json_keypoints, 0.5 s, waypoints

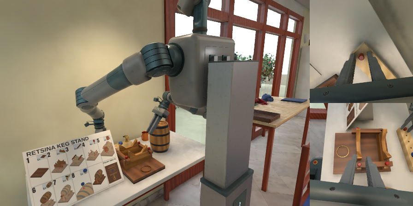R 394 47 219, 10 57 -82, 98 -17 0, 25. L 687 270 50, 0 0 -100, 89 -46 0, 32. Base. Camera -463 671 636, 77 -60 -21, -62 -78 -3
{"right": {"points": [382.0, -21.4, 317.2, 372.0, 50.4, 219.0, 416.0, 42.7, 219.0]}, "left": {"points": [686.8, 269.6, 170.4, 709.9, 257.7, 50.4, 664.0, 281.4, 50.3]}, "base": [0.0, 0.0, 0.000]}

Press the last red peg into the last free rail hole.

{"right": {"points": [382.1, -21.5, 317.1, 372.2, 50.2, 218.9, 416.1, 42.5, 218.9]}, "left": {"points": [686.2, 269.1, 170.4, 695.2, 264.5, 50.4, 677.5, 273.7, 50.4]}, "base": [0.0, 0.1, 0.000]}
